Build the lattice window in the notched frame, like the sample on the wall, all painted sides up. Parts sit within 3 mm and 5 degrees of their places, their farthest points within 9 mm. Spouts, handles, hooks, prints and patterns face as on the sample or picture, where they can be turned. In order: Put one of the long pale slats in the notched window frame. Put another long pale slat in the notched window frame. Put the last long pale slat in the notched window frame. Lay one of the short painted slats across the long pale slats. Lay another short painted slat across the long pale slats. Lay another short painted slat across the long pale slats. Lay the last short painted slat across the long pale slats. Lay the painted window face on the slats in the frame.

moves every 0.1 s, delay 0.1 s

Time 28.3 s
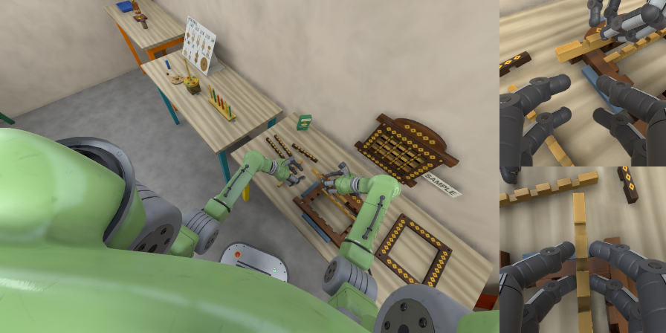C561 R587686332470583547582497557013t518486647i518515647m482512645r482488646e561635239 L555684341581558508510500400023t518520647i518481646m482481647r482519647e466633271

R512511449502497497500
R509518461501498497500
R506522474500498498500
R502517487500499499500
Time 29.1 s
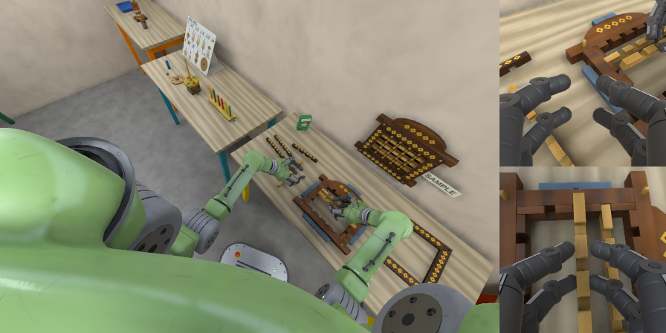C561 R593694310472583549579491560013t518486647i518515647m482512645r482488646e553638228 L555685342581558508510500400023t518520647i518481646m482481647r482519647e466633271

R501504504496497503500
R501505503
R501504501
R499505499
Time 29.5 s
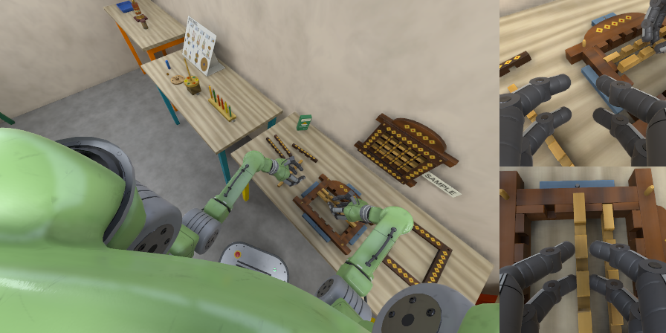C561 R593696311469584545578496563013t518486647i518515647m482512645r482488646e556638231 L555684342581558508510500400023t518520647i518481646m482481647r482519647e466633271

R499504499500500500500
R499504499
R500504500
R500505499
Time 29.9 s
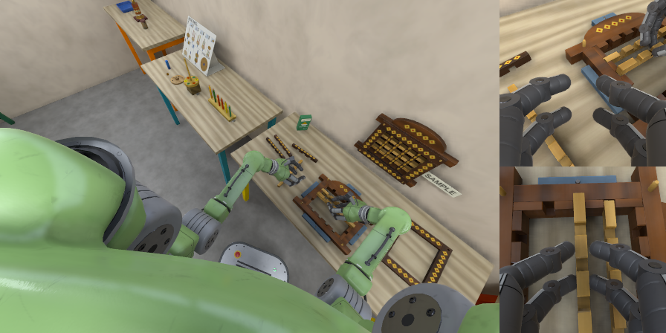C561 R593698311468584544578496563013t518486647i518515647m482512645r482488646e557638231 L555684342581558508510500400023t518520647i518481646m482481647r482519647e466633271

R499505499
R499505499
R499506499
R500505499
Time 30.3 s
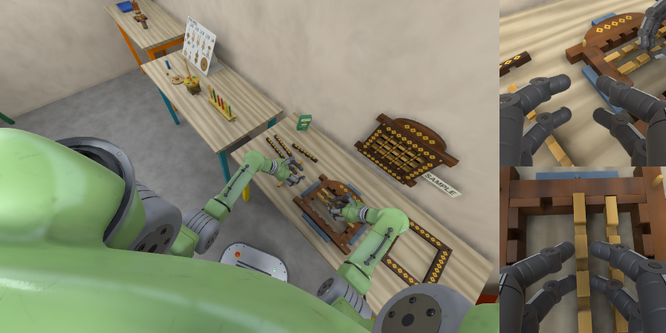C561 R593701311468584544578496563013t518486647i518515647m482512645r482488646e557639231 L555684341581558508510500400023t518520647i518481646m482481647r482519647e466633271

R500503500
hold
R499500499
hold
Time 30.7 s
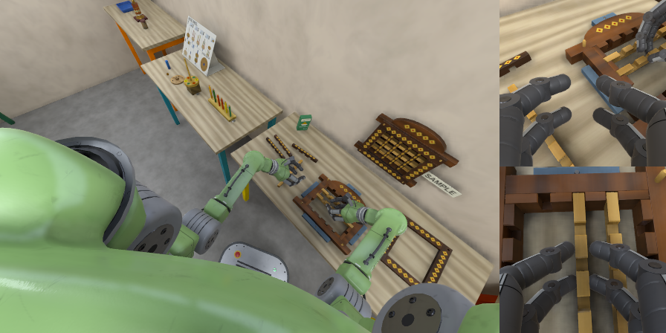C561 R593702311468584544578496563013t518486647i518515647m482512645r482488646e557639231 L555684342581558508510500400023t518520647i518481646m482481647r482519647e466633271

hold
Rm500488495r500512495
Rm500496499r500504499
Ri500501500m500501500r500499500
R499496500t500498500i500502500m500501500r500499500 L499499500500499500500
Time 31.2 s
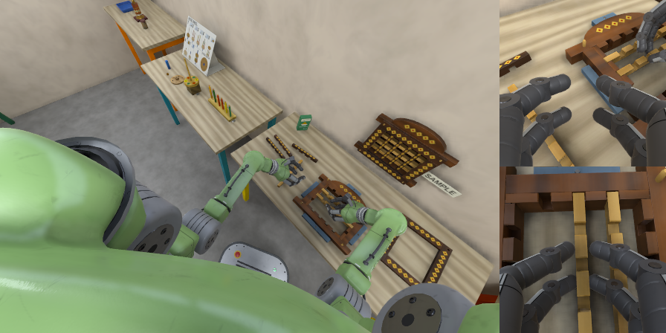C561 R593702311468584544578496563013t518486647i518515647m482513646r482487646e557639231 L555684342581558508510500400023t518520647i518481646m482481647r482519647e466633271

R499484500t500497500i500503500m500502500r500498500 L499500502499496502500
R501472501t500497500i500503500m500502500r500498500 L499501506498491504500
R510463506503501502500t500496500i500504500m500503500r500497500 L499502509497487507500
R521464512506503505500m500504500r500497500 L499503511496484508500
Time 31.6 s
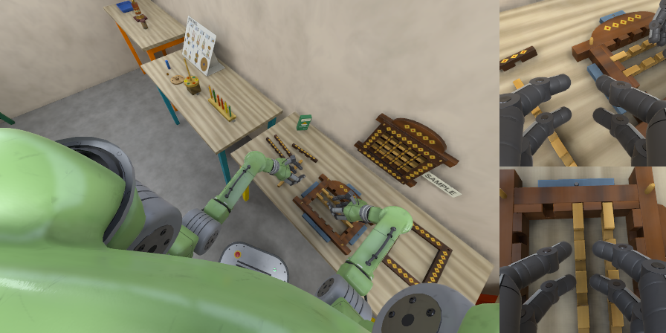C561 R593695311469584545578496562019t518482647i518518647m482515646r482485646e556638231 L554685344578561513518498402023t518520647i518481646m482481647r482519647e466633271

R535473520510504508500t500499500i500501500r500497500 L500502512496483508500
R544486525512505510500m500503501 L500502513496482508500
R548495527513506511500 L500502513496482509500
R547498527513506511500 L500503512496482509500
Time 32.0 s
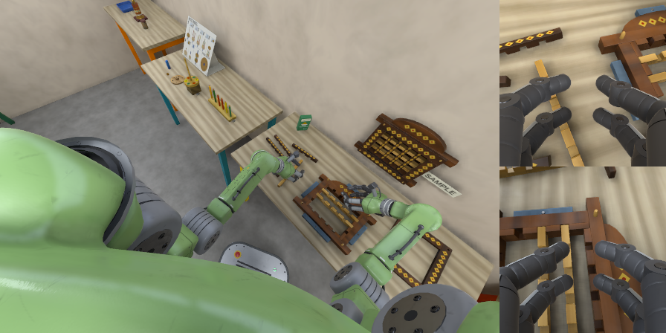C561 R608685321462572558582497557023t518481647i518519647m482519646r482482646e567635238 L554687349566571526541496409023t518520647i518481646m482481647r482519647e467631271

R541499523511505509500 L500502512497482509500
R532499519509505506500 L499503513496482509500
R517500510505503503500r500499501 L499507513496483508500
L499512512496483508500
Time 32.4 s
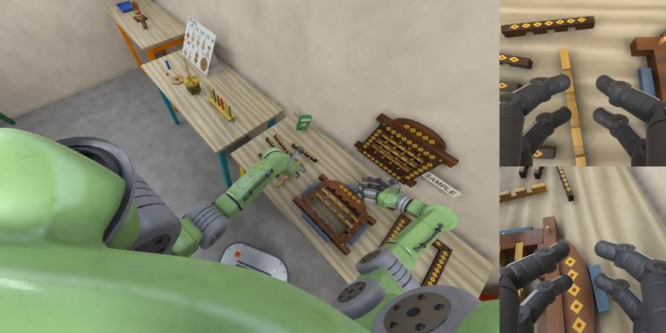C561 R623685331458558570586501551023t518481647i518519647m482519647r482481646e585631247 L553689356546581537565498424023t518520647i518481646m482481647r482519647e473627275

R499499500r500499500 L498521509497487506500
L499525505498491504500
L498520502
R499500499
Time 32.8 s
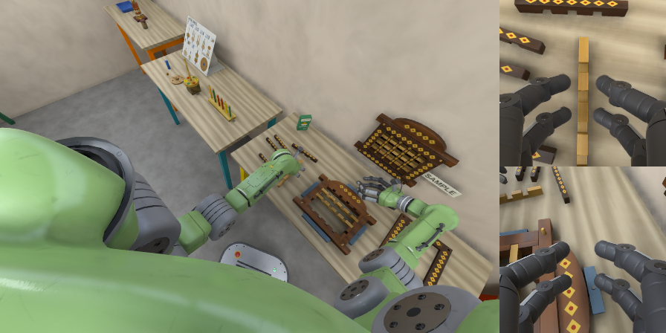C561 R623685331458558570586500551023t518481647i518519647m482519647r482480646e586631247 L553697358536584540575500434023t518520647i518481646m482481647r482519647e477627279

hold
hold
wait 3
R498499500
hold
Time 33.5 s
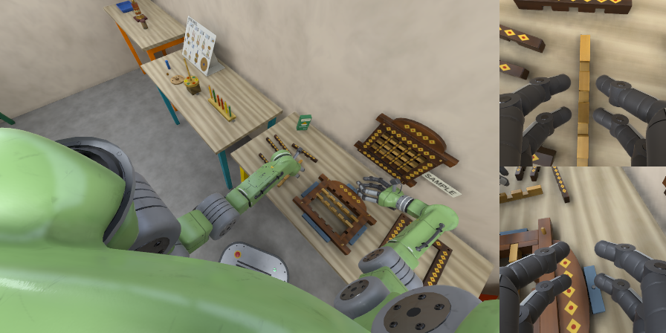C561 R624685331458558570586500551023t518481647i518519647m482519647r482480646e586631247 L553698359536584540575500434023t518520647i518481646m482481647r482519647e478627280

hold
hold
L499505499
L499511499500500501500
L499514499
